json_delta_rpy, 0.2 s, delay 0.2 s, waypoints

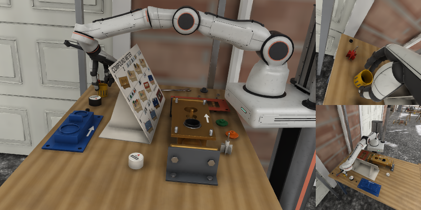R 735 -285 60, 0 -1 -100, -57 -82 1, 60, tips 21 26 177, 34 107 178, 9 107 178, -14 57 94, -30 56 84. Base. Camera 647 993 516, -13 -91 -40, -99 12 6

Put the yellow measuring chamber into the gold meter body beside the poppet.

{"arm": {"position": {"x": -0.2, "y": 0.1, "z": -1.1}, "rotation": {"roll": 0.2, "pitch": 0.0, "yaw": -0.5}, "thumb": {"thumb_x": -0.4, "thumb_y": 0.2, "thumb_z": 0.0}, "index": {"index_x": 0.0, "index_y": -0.9, "index_z": 0.0}, "middle": {"middle_x": -0.1, "middle_y": -0.8, "middle_z": 0.0}, "ring": {"ring_x": -0.1, "ring_y": 0.5, "ring_z": -0.1}, "little": {"little_x": 0.3, "little_y": 0.0, "little_z": 0.1}}, "base": {"forward": -0.5, "left": 0.1, "turn_left": 0.0}}
